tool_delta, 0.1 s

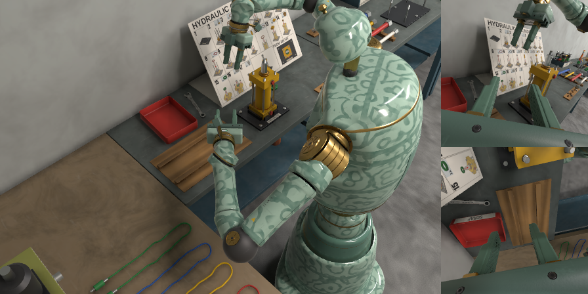R 4 1005 1346, -20 94 -27, 71 -5 -70, 44. L -19 1036 1113, 5 3 100, 100 0 -5, 44. Base. Camera 1271, -3 73 68, 100 4 0

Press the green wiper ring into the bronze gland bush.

R556481511502506521500 L500500500 B500500500
